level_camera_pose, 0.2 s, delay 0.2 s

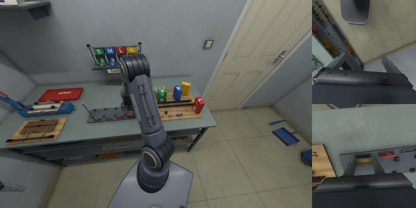R -204 676 486, -10 99 2, -99 -10 -11, 49. L -469 435 -39, 0 100 0, -45 0 -89, 110. Base. Head -63 49. Camera 737, 0 75 66, 100 0 0
R449669371490599502401490489049 L383609240500600500455500411110 B500500500 E500500

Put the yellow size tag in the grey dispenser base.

R449671371489599502401489488039 E501500
